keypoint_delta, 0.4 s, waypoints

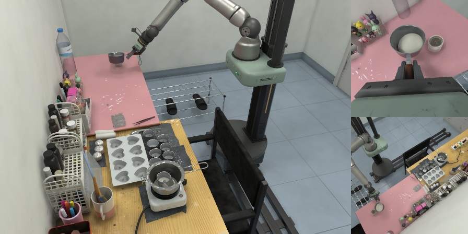R -294 892 1749, -70 71 -9, 9 22 97, 19. Base. Camera 1011, 0 62 79, 100 0 0

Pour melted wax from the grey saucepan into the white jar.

R486514550498489489494488451 B500500500
